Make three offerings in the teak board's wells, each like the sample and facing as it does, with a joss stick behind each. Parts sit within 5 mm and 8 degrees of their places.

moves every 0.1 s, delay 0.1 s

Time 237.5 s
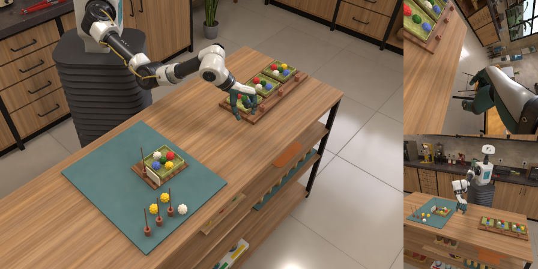C545 R534719496518591463590500544027t515517624i515576625m507543574r490540566l479539559e452709548

B473462444
B474464446
B476467448
B478470454
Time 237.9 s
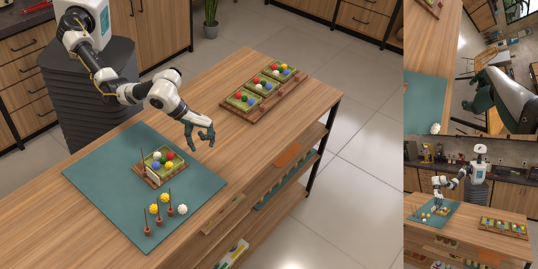C545 R496719460512591460596500529027t515517624i515576625m507543574r490540566l479539559e423709523

B481474460
B485478468
B489484476
B493490485
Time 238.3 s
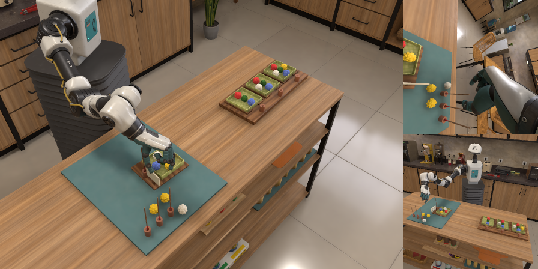C545 R466719439508591459598500518027t515517624i515576625m507543574r490540566l479539559e399709509

hold
hold
hold
hold
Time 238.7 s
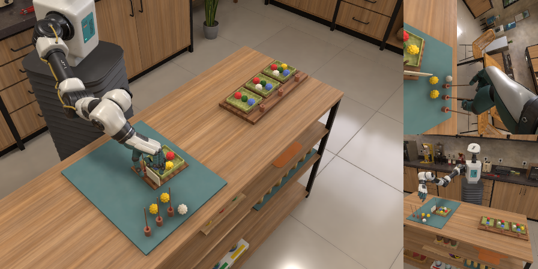C545 R462719436507591459599500516027t515517624i515576625m507543574r490540566l479539559e394709507

hold
hold
hold
hold
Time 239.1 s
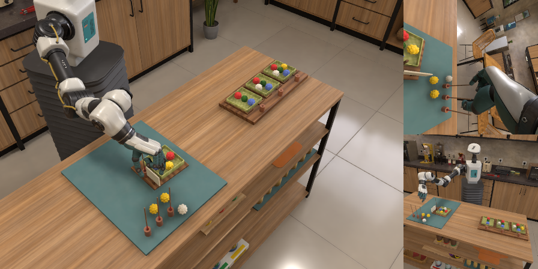C545 R462719436507591459599500516027t515517624i515576625m507543574r490540566l479539559e393709507

hold
R496506497
R493516493499501500500
R493528494
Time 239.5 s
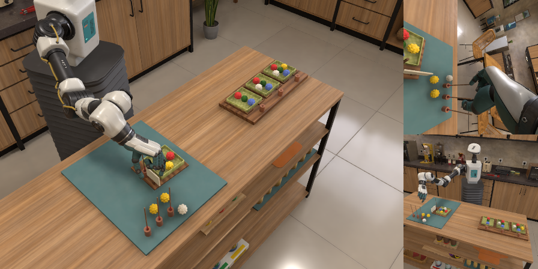C545 R461721435506591459599500516027t515517624i515576625m507543574r490540566l479539559e393709506

R497534499
R499539501
R500540502
R499537502
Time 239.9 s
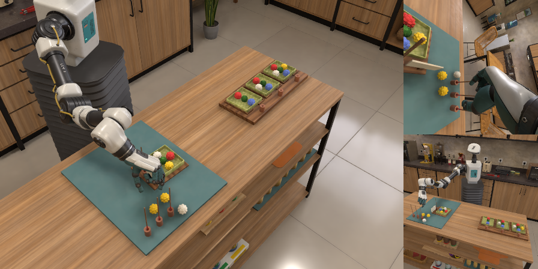C545 R460737433506591458599501515027t515517624i515576625m507543574r490540566l479539559e388716507

R499532502
R499525502
R499519502
R499511501
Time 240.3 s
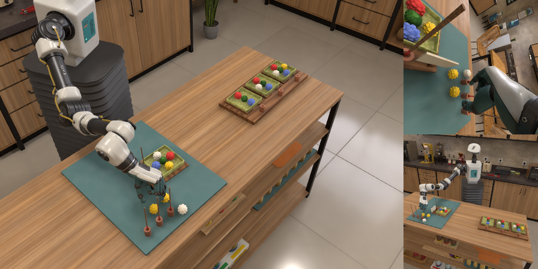C545 R460750434506591458599500515027t515517624i515576625m507543574r490540566l479539559e386722509

R499505501
R499501502
hold
hold
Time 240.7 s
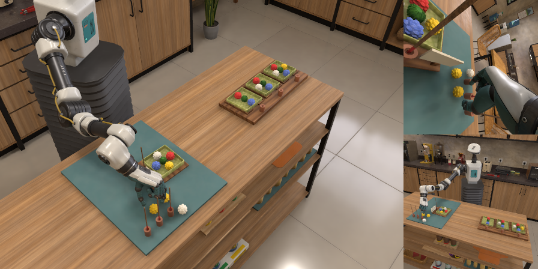C545 R460753434506591458599500515027t515517624i515576625m507543574r490540566l479539559e385723509

hold
hold
hold
R499497502
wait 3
R499512501t500505500i500496500
R499524500500500499500
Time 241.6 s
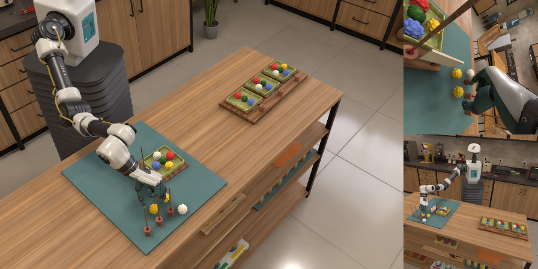C545 R460753434506591458599500515027t515517624i515576625m507543574r490540566l479539559e385723509

R500524501i500496500
R500511501t500504500i500496500
hold
R499499502t500504500i500496500
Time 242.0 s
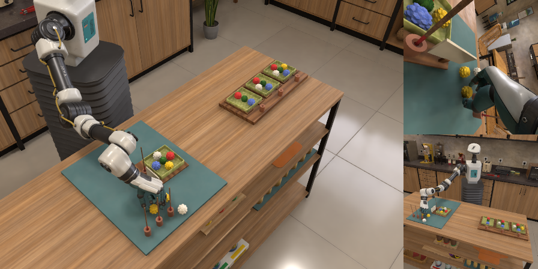C545 R460761433507591458599499515019t515523624i515570625m507543574r490540566l479539559e385725510

R499498502t500504500i500496500
Rt500504500i500496500
Rt500501500i499500500
Rt500504499i500496499m500500499r500500499l500500499
R499497501t501506498i501494498m500500497r500500497l500500497
